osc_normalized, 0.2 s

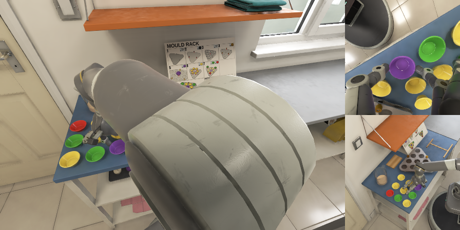R 438 103 805, 3 2 -100, 75 66 4, 66, tips 0 -46 176, 30 122 158, 0 44 178, -30 121 160. Base. Head -31 42. Camera 12 114 1300, 63 -38 -67, -52 -86 0

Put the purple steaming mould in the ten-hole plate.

[0.037, -0.132, 0.120, 0.000, 0.000, 0.000, 0.32, 0.000, 0.000, 0.000, 0.000, -0.026, 0.020, 0.000, 0.000, 0.000, 0.000, -0.027, 0.021, 0.000, 0.000, 0.000, 0.000, 0.000]
